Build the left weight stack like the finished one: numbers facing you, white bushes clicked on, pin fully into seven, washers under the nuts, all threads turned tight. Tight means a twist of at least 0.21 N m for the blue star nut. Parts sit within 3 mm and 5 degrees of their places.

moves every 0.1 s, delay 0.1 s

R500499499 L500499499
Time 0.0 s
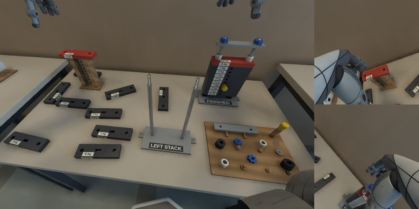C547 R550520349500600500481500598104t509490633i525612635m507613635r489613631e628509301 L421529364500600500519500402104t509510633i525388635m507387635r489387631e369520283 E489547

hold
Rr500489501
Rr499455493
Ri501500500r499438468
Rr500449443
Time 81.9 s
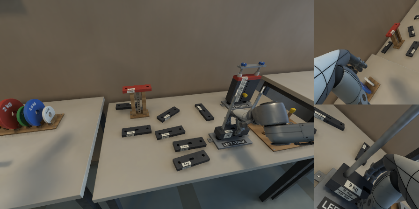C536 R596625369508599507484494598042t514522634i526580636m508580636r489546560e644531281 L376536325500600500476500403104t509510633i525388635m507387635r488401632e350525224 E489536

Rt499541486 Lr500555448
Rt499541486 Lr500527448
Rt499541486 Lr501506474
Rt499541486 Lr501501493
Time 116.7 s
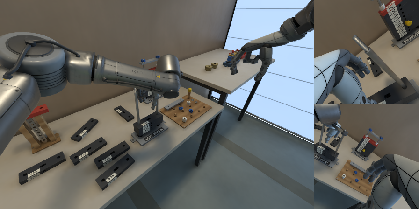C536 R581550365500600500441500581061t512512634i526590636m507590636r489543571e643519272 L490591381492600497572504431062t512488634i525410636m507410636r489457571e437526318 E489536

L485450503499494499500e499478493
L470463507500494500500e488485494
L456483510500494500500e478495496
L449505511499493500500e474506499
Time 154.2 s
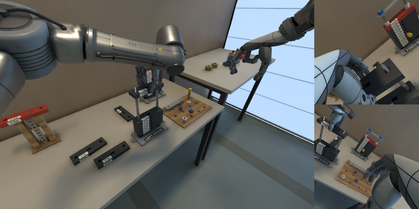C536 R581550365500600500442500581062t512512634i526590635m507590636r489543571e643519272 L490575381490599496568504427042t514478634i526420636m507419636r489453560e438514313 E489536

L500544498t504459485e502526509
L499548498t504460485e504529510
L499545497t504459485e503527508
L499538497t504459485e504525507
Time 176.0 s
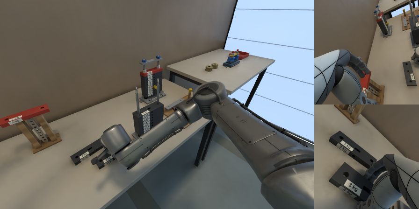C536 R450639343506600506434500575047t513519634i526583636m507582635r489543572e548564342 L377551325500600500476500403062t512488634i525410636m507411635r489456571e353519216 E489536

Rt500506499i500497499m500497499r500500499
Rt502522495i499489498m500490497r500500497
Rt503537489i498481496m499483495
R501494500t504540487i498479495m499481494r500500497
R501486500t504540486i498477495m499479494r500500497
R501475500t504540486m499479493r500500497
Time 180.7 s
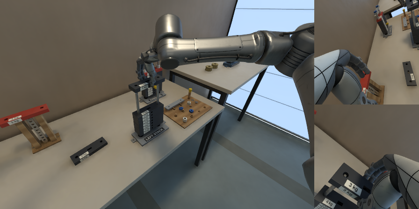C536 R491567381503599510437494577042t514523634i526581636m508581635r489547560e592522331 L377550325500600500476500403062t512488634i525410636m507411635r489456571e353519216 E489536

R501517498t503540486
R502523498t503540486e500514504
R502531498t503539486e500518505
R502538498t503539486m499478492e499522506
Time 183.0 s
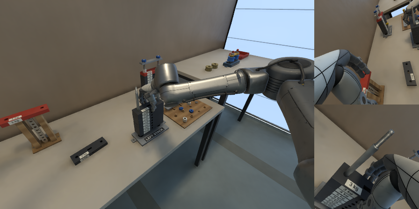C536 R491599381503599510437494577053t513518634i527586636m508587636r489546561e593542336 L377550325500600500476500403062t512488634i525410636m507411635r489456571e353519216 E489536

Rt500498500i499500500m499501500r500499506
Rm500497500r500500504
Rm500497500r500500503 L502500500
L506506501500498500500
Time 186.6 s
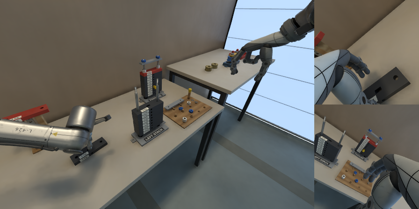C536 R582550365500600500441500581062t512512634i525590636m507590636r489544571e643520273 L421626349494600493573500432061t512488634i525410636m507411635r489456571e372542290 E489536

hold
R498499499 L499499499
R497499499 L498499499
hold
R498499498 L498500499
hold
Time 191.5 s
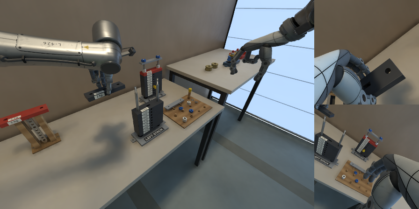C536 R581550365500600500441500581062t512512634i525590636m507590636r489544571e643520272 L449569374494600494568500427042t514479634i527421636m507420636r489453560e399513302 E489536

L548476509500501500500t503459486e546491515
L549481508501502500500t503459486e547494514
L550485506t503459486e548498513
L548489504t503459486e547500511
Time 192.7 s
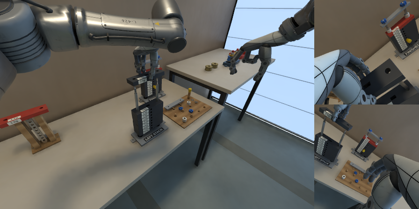C536 R580550365500600500441500581062t512512634i525590636m507590636r489544571e643520272 L490559381494600494566500425042t514479634i527421636m507420636r489453560e436510311 E489536

Lt503459485
Lt503459485
Lt502459485
Lt502459485
Lt502459485
Lt502459486
Lt502459486
L499498497501500501500t502459485m499522491
L500502497503499503500t502459485
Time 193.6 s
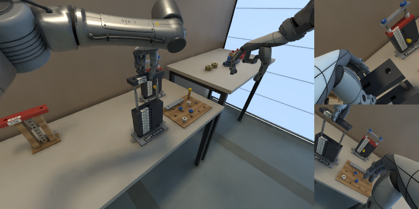C536 R581550365500600500441500581062t512512634i525590636m507590636r489544571e643520272 L490559381494600494566500425042t514479634i527421636m507420636r489453560e436510311 E489536

L500508497503498504500t502459486
L500513498502498503500t502459486
L499516498t502459486
L499517498t502459486e502510504
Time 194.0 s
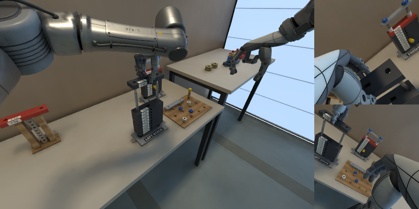C536 R581550365500600500441500581062t512512634i525590636m507590636r489544571e643520272 L490563381490599497568505426042t514479634i527421636m507420635r489453560e437511312 E489536

L499518498t502459486e502510504
L500519498t502459486e502512505
L500524498t502459486e501515506
L499534497t502459486e500520507
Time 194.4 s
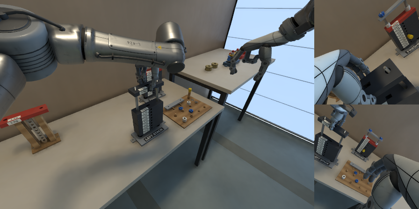C536 R581550365500600500441500581062t512512634i525590636m507590636r489544571e643520272 L490572381490599498568505427042t514479634i527421636m507420635r489453560e437515314 E489536

L499538497t502459486e501522507
L499536498t502459486e502522507
L499531497t502459486e502520506
L499523497t502459486e502515504
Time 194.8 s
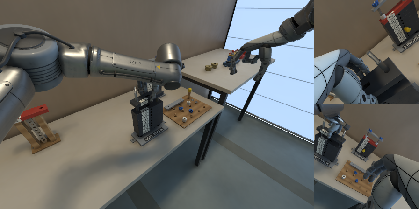C536 R581550365500600500441500581062t512512634i525590636m507590636r489544571e643520273 L490587382489599498568506427042t514479634i526421636m507420635r489453560e436523317 E489536

L499511497t502459486e502508502
Lt502459486e502504501
Lt502459486
Lt501459486
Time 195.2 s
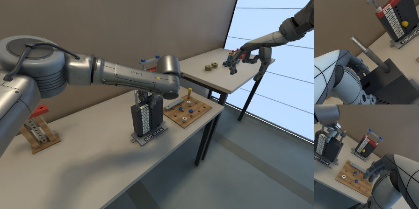C536 R581550364500600500441500581062t512512634i525590636m507590636r489544571e643520272 L490594381489599497568505427042t514479634i527421636m507420635r489453560e437527317 E489536

Lt501460486
L499499498t500478495i498512498m500511497
Lt500499500i500500501m500501500
Lt500501500i500499500m500499500
hold
Li500500499m500500499
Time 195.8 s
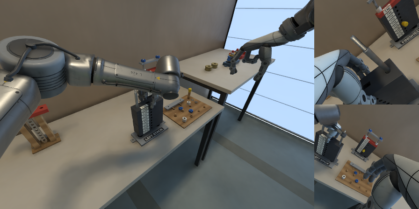C536 R581550365500600500441500581062t512512634i525590636m507590636r489544571e643520273 L490594382489599498568505427046t513481634i527419636m507418636r489453560e437527318 E489536

L499499498t500501500
Lt499504500i500496500m500496500
Lt499507499i499492499m499492500r500502505
Lt499507499i499491499m499490500
Lt499504500i499495500m500495500r500501506
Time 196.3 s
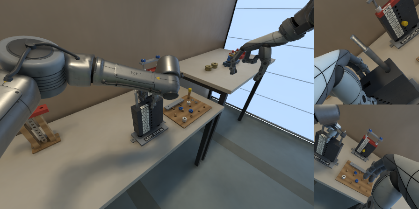C536 R581550365500600500441500581062t512512634i525590636m507590636r489544571e643520273 L490594381490599497568505427055t513485634i526414636m507414635r489454562e436527318 E489536

Lt500501500i500499500m501500500r500501506
Lm500502500r500501505
Lt500499500i500501500
hold
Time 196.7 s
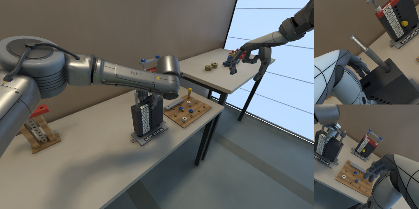C536 R581550365500600500441500581062t512512634i525590636m507590636r489544571e643520273 L490594381490599497568505427062t512488633i526410635m507410635r489456570e436527318 E489536

Lr500500501
hold
L499494499
L499487499
L499479498
L499474498
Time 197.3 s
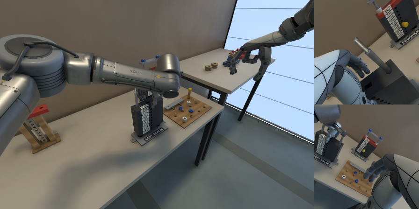C536 R581550365500600500441500581062t512512634i525590636m507590636r489544571e643520273 L490592381490599497568505427062t512488634i526410635m507410635r489456571e436526318 E489536

L497467498e501482495
L494457499e500477493
L488450499e495475491
L481448499e490476489
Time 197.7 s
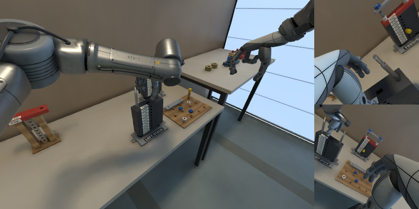C536 R580550365500600500441500581062t512512634i525590636m507590636r489544571e643520273 L489579381490599498568505427062t512488634i526410635m507410635r489456571e436519315 E489536

L472452500e483478489
L462460500499501499500e474482488
L453470500
L447482500
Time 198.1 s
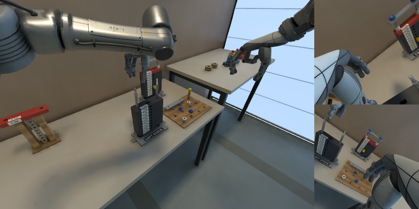C536 R580550365500600500441500581062t512512634i525590636m507590636r489544571e643520273 L478559382490599497567505426062t512488634i526410635m507410635r489456571e427509310 E489536

L444492501
L443501501
L443506500e461505487
L444509499499500499500e461506485
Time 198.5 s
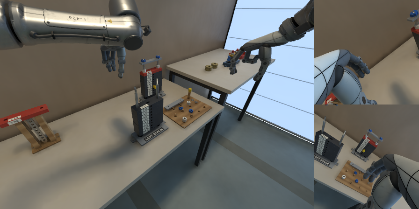C536 R581550365500600500441500581062t512512634i525590636m507590636r489544571e643520273 L453555383491600497567504426062t512488634i526410635m507410635r489456571e406508303 E489536

L445511497e462509484
L444512495e462511482
L444513492500501500500e463511480
L445512490e464510478
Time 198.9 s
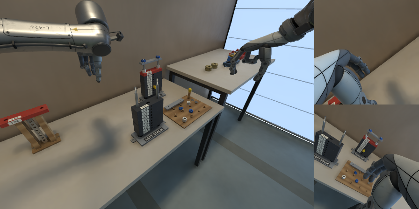C536 R581550365500600500441500581062t512512634i525590636m507590636r489544571e643520273 L433560382492600496567502426062t512488634i526410635m507410635r489456571e393511297 E489536

L445513488e466511477
L445513487499500499500e468511476
L445513486e470511475
L446513485e471511473
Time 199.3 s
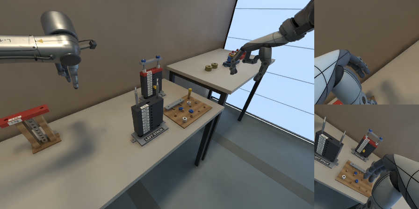C536 R581550365500600500441500581062t512512634i525590636m507590636r489544571e643520273 L410566378492600496566502425062t512488634i526410635m507410635r489456571e378515287 E489536

L447513483e473511472
L447514482e475510471
L448514481e477510471
L448514480500501500500e479510470
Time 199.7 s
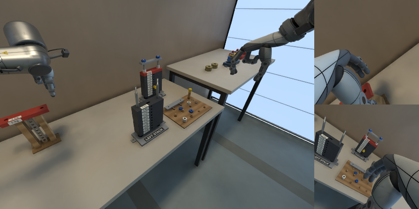C536 R581550365500600500441500581062t512512634i525590636m507590636r489544571e644520273 L386572371493600495566501425062t512488634i526410635m507410635r489456571e364520271 E489536

L450514480e482509471
L454512481500500499500
L462510483
L471507487500500500500
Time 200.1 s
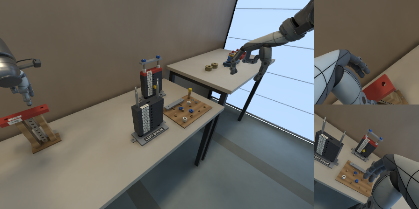C536 R581550365500600500441500581062t512512634i525590636m507590636r489544571e644520273 L368577364493600495565500424062t512488634i526410635m507410635r489456571e358522261 E489536

L483504492
L493501496
hold
hold
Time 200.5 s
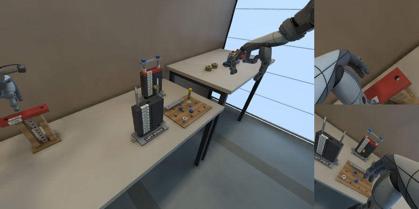C536 R581550365500600500441500581062t512512634i525590636m507590636r489544571e644520273 L360580361494600495565500424062t512488634i526410635m507410635r489456571e356524256 E489536

hold
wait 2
L501500500
hold
hold
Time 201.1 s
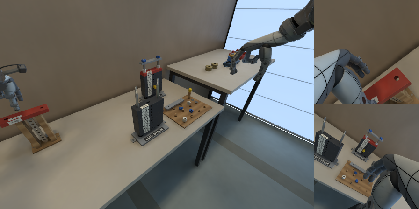C536 R581550365500600500441500581062t512512634i525590636m507590636r489544571e644520273 L360580361493600495565500424062t512488634i526410635m507410635r489456571e356524256 E489536

hold
L500507499t500498500i500502500m500502500
L500515499499500500500t500495500
L500523499t501487499i500506500m500506499r500500498
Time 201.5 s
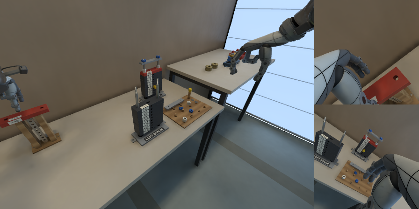C536 R581550365500600500441500581062t512512634i525590636m507590636r489544571e643520273 L360583361493600494565500424059t513486634i526412635m507411635r489456571e356525257 E489536

L500526500500499500500t500498500i500501500m500501500r500501500
L500525499t499504500
L500518499t499506501r500500501e500505504
L501509498
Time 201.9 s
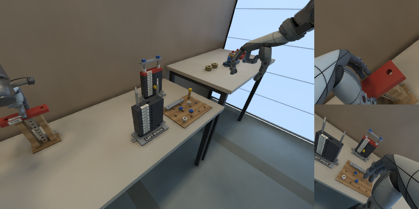C536 R581550365500600500441500581062t512512634i525590636m507590636r489544571e644520273 L360592361493600494566500425055t513484634i526413635m507413635r489457571e355528258 E489536

L501502499
hold
hold
Lt500497500i500502500m500501500
Lt501494500i500505500m500505500
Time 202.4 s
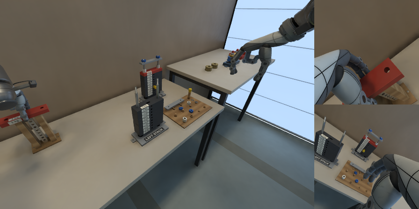C536 R581550365500600500441500581062t512512634i525590636m507590636r489544571e644520273 L360594361493600494566500425057t513486634i526413635m507413635r489456571e355529259 E489536

hold
Lt501496500i500505500m500505500
Lt500501500i500505500m500505500
Lt500499500i500501500m500501500
